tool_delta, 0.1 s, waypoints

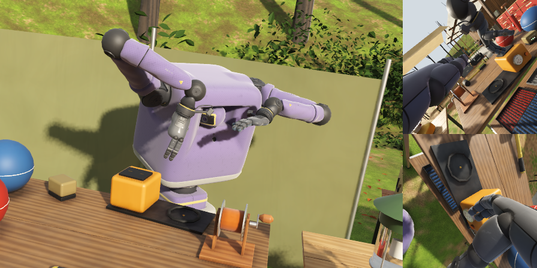R -43 432 1391, -29 80 53, -17 50 -85, 83, tips 17 -11 104, 26 92 107, 7 92 107. L 203 412 1472, -25 89 -38, 49 46 74, 26, tips 51 -88 63, 26 -130 84, 7 -130 84. Camera 617, 3 27 96, 99 -12 0

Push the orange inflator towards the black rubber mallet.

R512505508499501502500t500499500i500500500m500500500 L501500501500500500499t501500500i500500500m500500500
